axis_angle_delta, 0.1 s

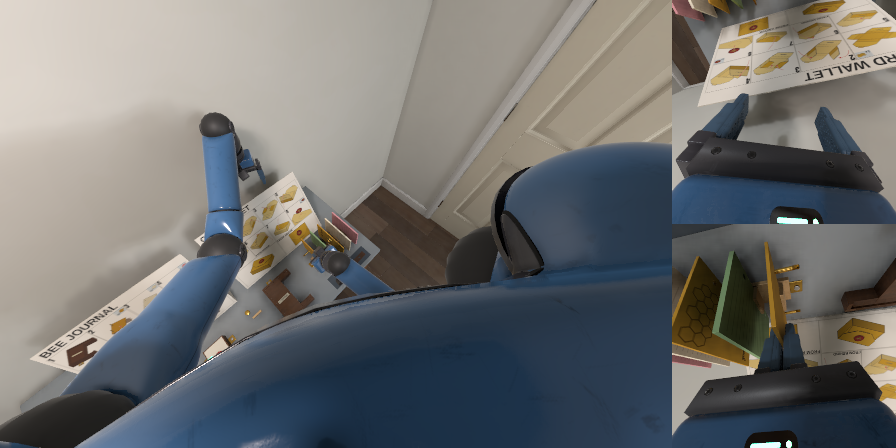R 399 -65 102, 54 20 -82, -41 91 -5, 7. L 642 81 337, 0 0 -100, 0 100 0, 94. Base. Camera 90 -23 951, 43 -17 -89, -37 -93 0

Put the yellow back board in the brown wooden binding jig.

right position: -0.1 0.0 1.6; rotation: -0.63 0.42 0.65 0.1; gripper: 0.0
left position: 0.0 0.0 0.0
base: 0.0 0.0 0.0
